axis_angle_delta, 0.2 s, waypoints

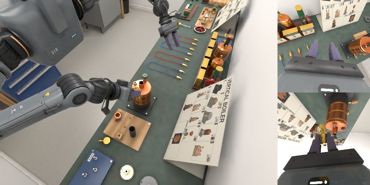R 511 -63 249, 33 65 -68, -94 18 -29, 24. L 565 305 257, 61 -35 -71, -50 -87 0, 38. Base. Camera 701 -378 779, -27 50 -82, 89 45 -2

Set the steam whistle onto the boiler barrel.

right position: -1.3 3.2 0.1; rotation: 0.43 0.57 -0.70 16.4; gripper: 0.0
left position: 0.0 0.0 0.0
base: 0.0 0.0 0.0
